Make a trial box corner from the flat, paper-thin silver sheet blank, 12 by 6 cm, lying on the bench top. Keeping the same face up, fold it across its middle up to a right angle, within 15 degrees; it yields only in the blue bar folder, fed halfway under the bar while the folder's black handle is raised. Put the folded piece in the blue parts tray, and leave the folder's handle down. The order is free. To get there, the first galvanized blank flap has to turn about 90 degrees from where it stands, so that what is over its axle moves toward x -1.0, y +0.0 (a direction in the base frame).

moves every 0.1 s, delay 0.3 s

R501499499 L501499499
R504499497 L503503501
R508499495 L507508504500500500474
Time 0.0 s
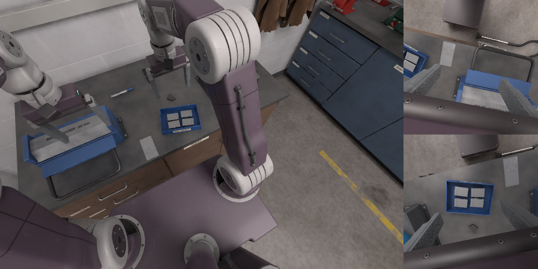C562 R474626363500600500412500453110e509544311 L416614313500600500412500453110e439537254

R517499491 L514517509
R526499486 L522526514500501500476
R535499482 L529534518
R541499480 L533539521501501500477
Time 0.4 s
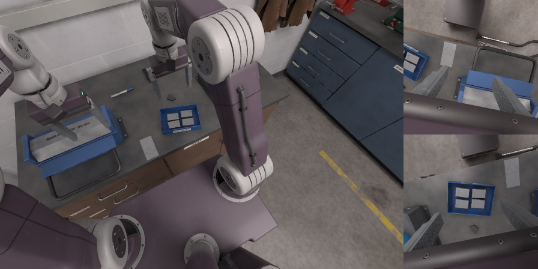C562 R478626361500600500412500452110e511542309 L419618315500600500412500453084e439537256

R544499478 L533540522501501500500
R544499478 L530537520501501500500
R543500478 L523529516
R543500477 L515519511
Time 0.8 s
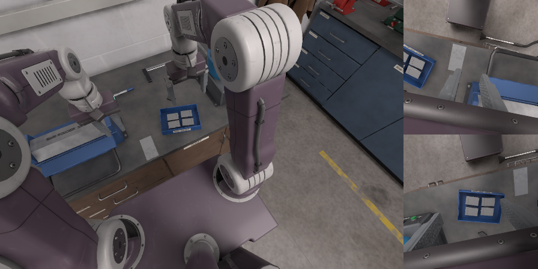C562 R494626353499600500412499452110e520537299 L431634324500600499411499454036e441541267

R541499478 L508510505
R536498480 L503504501501500499497
R528499484
R519499490
